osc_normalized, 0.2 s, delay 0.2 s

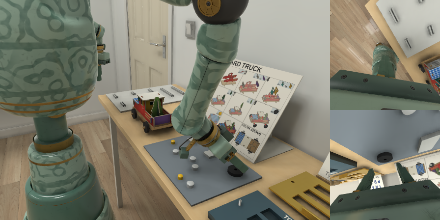R 261 -540 51, 56 -43 -71, 59 81 -3, 63. L 333 191 145, 0 2 -100, 34 -94 -2, 0. Base. Camera -312 -755 450, 71 59 -39, 64 -77 0

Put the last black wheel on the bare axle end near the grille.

[0.019, 0.012, -0.083, 0.000, 0.000, 0.000, -0.15, 0.000, 0.000, 0.000, 0.000, 0.000, 0.000, 0.99, 0.000, 0.000, 0.000]
